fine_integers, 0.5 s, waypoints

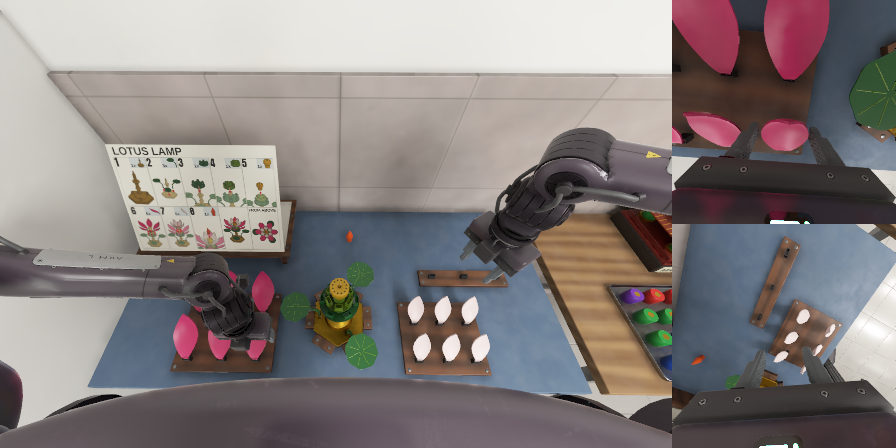R 384 -300 230, 0 0 -100, -86 -51 0, 52. L 282 199 47, 0 0 -100, -1 -100 0, 71. Base. Head 0 54. Camera 128 -1 740, 58 0 -81, 0 -100 0
38372,-30023,22964,-27317,15474,32,5211,28245,19876,4713,31371,-178,30,7078,0,0,0,3,9458

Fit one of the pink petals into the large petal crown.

38361,-30015,22973,-27321,15475,27,5211,28238,19910,4718,31378,-175,3,4817,5,3,2,16,9458
